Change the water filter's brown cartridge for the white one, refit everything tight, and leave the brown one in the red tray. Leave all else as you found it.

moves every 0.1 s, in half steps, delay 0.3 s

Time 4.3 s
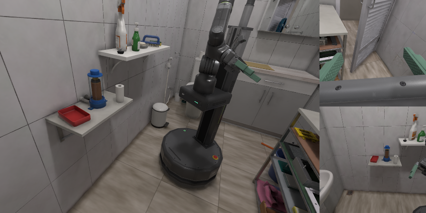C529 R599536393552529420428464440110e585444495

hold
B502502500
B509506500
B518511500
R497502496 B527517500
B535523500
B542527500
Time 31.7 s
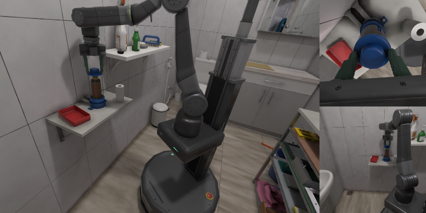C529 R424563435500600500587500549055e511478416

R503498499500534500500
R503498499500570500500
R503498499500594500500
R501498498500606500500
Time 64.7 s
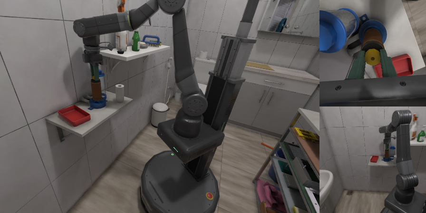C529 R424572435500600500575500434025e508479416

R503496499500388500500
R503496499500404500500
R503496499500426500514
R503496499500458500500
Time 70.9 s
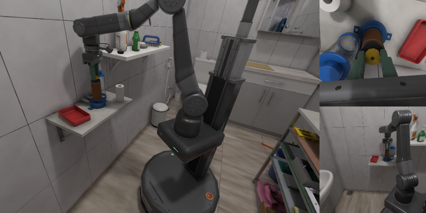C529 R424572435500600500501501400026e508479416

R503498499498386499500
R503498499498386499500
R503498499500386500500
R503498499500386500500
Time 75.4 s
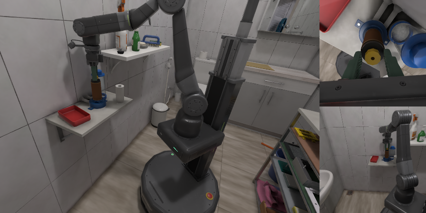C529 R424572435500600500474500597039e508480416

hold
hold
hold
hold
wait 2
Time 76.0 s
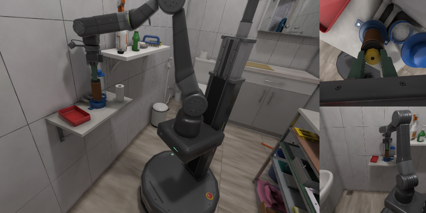C529 R424572435500600500474500597025e508480416

R503500499502472501500
R503500499500440500500
R503500499500414500500
R503498499499396502500
R503498499499388502500
R503498499499386502500
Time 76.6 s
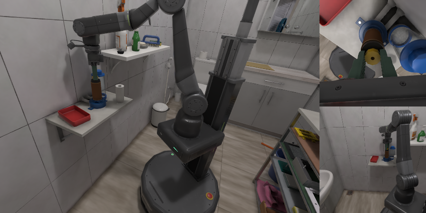C529 R424572435501600500455500589025e508480416

R503498499499386502500
R503498499499386502500
R503498499499388502500
R503498499499388502500
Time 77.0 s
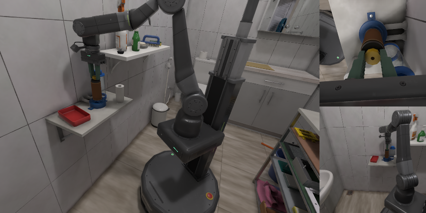C529 R424572435501600500405500530025e508480416

R503498499497386501500
R503498499497386501500
R503498499497386501500
R503498499497386501500
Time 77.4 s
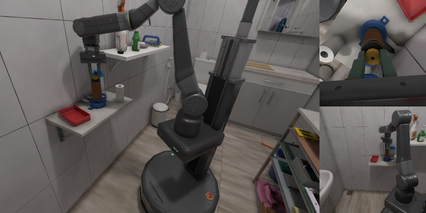C529 R424572435500600501414501449025e508479416

R503498499497386501500
R503498499498386499500
R503498499498386499500
R503498499498388499500
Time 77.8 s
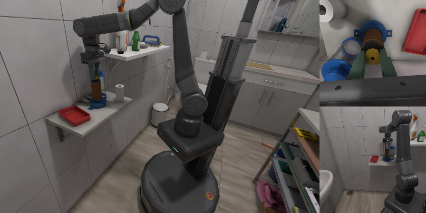C529 R424572435500600501470501405025e508479416

R503498499498388499500
R503498499498386499500
R503498499498386499500
R503498499498386499500
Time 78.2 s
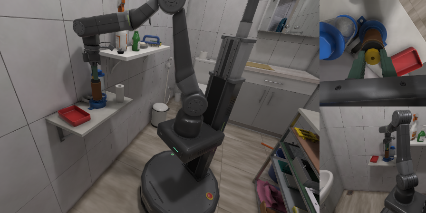C529 R424572435500600501559501420025e508479416

R503498499498386499500
R503498499498390499500
R503498499498404499500
R503498499500426500514
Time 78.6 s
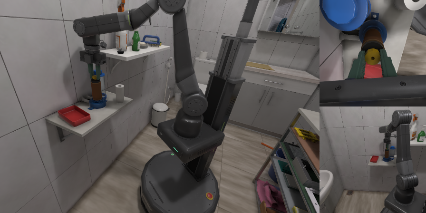C529 R424572435500600501600500490025e509479416

R503498499500458500500
R503498499499484497500
hold
R503500499500500500500
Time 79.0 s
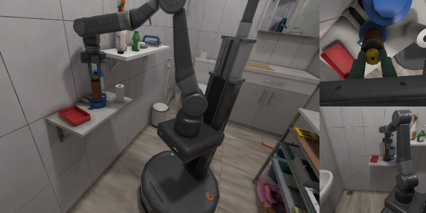C529 R424572435499600500582500557025e509479416

hold
R503498499
hold
hold
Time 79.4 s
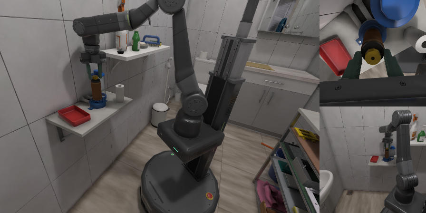C529 R424572435500600500578500562039e508479416

R503498499500530500500
R503498499500560500500
R502498501502586501500
R502500501502604501500
R501500498500612500500
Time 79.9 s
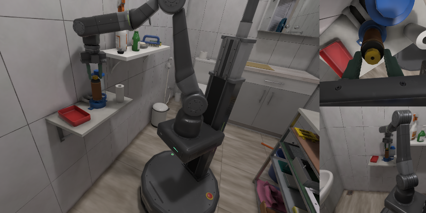C529 R424572435500600500586500550039e508479416

R501498498500612500500
R503498499500614500500
R503498499500614500500
R503498499500614500500
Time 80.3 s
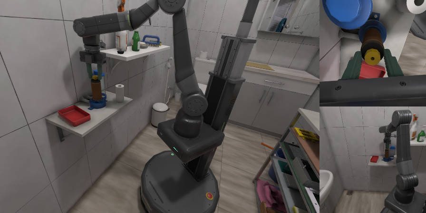C529 R424572435500600500597500477039e508479416

R503498499500614500500
R503498499500612500500
R503498499500612500500
R501500498500614500500
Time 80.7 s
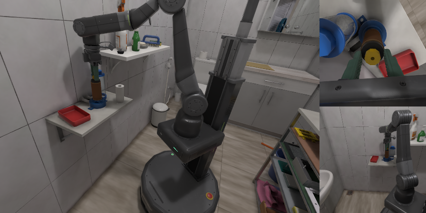C529 R424572435500600500548500412039e509479416

R501500498500614500500
R503498499500614500500
R502498501500614500500
R502498501500614500500
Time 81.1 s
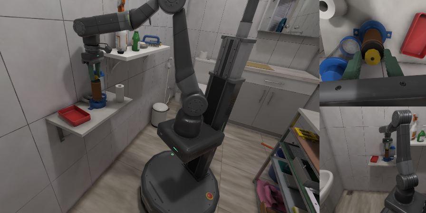C529 R424572435500600500467500406039e509479416

R503498499500612500500
R503498499500612500500
R503498499500614500500
R503500499500614500500
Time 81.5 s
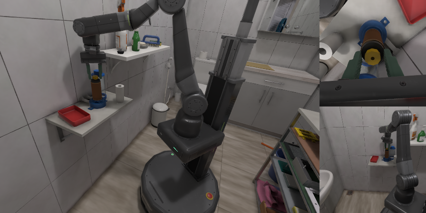C529 R424572435500600500412500452039e508479416

R503498499500614500500
R503498499500614500500
R501498498500610500500
R503500499500594500500
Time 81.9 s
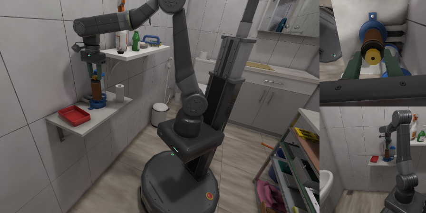C529 R424572435500600500406500533039e508479416

R503498499500574500500
R503498499502542501500
hold
R503498499500502500500
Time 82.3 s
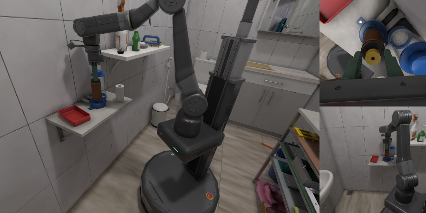C529 R424572435500600500462500593039e508479416

R502498501500500500476
R500498500500500500500
hold
hold
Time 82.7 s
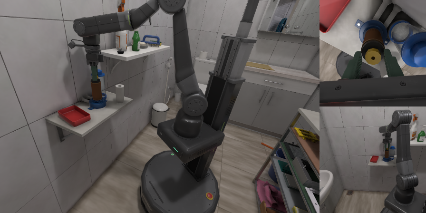C529 R424572435500600500474500597039e509479416

hold
hold
hold
hold
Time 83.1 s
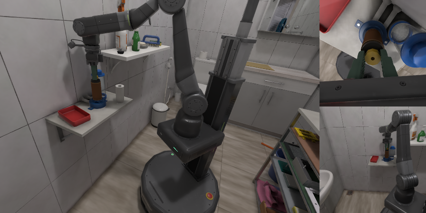C529 R424572435500600500474500597026e508479416

R503500499500472500500
R503500499500440500500
R503500499500414500500
R503500499500396500500
R503500499500388500500
R503500499500386500500
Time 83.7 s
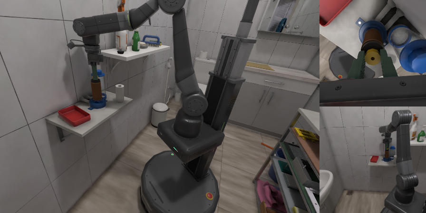C529 R424572435500600500454500589026e508479416

R503500499500386500500
R503500499500388500500
R503500499500388500500
R503500499500386500500
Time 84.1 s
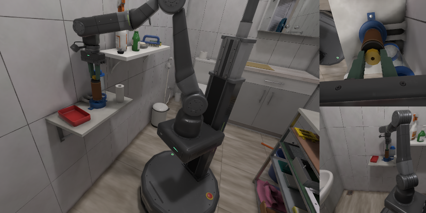C529 R424571435500600500405500530026e508479416

R503500499498386499500
R503498499498386499500
R503498499500386500500
R503498499498386499500
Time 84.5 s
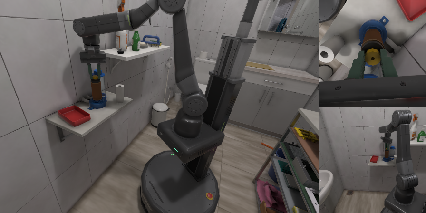C529 R424571435500600501414500449026e509479416

R503498499498386499500
R503498499498386499500
R501498498498386499500
R501498498498388499500
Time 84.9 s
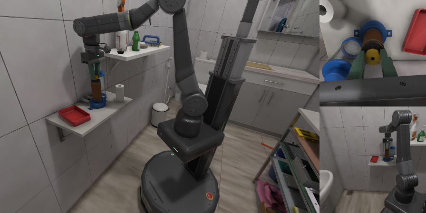C529 R424571435500600500480500402026e509479416

R501498498498388499500
R503498499498386499500
R503498499498386499500
R503498499500386500500
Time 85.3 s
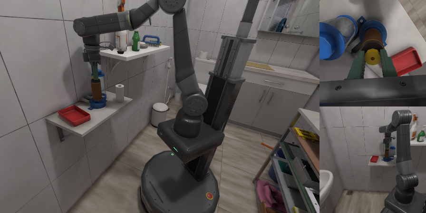C529 R424571435500600501551501414026e509479416

R504498497500386500500
R504496497500390500500
R504494497500404500500
R504494497500426500500
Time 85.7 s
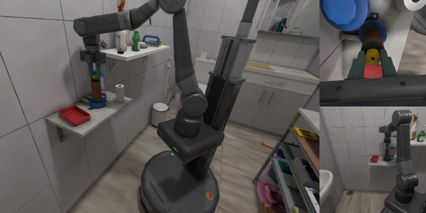C529 R424571435500600500600500490026e509479416

R503496499500458500500
hold
R503498499500498500500
hold
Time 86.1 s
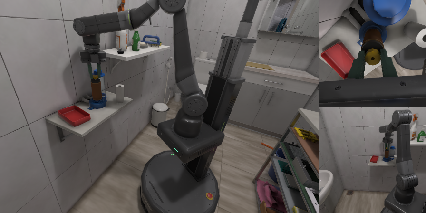C529 R424571435500600500582500557026e509479416

hold
R503494499
R503490499
R504484496500504500500
R505480489500510500500
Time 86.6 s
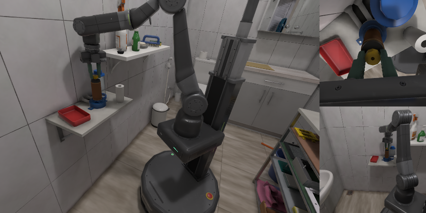C529 R424571435500600500579500562026e509479416

R510480471500524500500
R516486450500542500500
R525496427500564500500
R531506415500576500500
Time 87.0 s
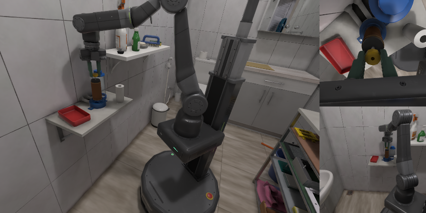C529 R425568434500600500581500559026e510479416

R529522419500574500500
R523542431498562499500
R515570456498542499500
R509596478500522500500
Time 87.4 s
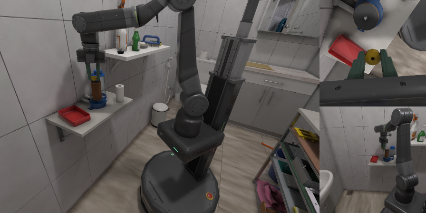C529 R430568418500600501599500514026e516477412

R504614491500510500500
R502618496
R502606501
R502584501
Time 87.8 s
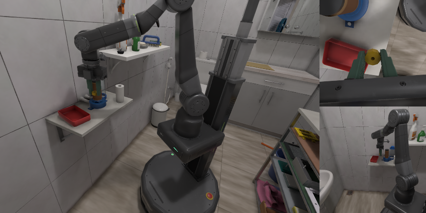C529 R432585410500600500599500487026e513478408

R502556501
R503534499
R503518499
R503508499
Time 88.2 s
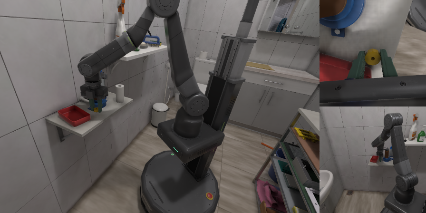C529 R432606410501600500599499486026e501484406

R502502501
hold
hold
R502500501500500500513
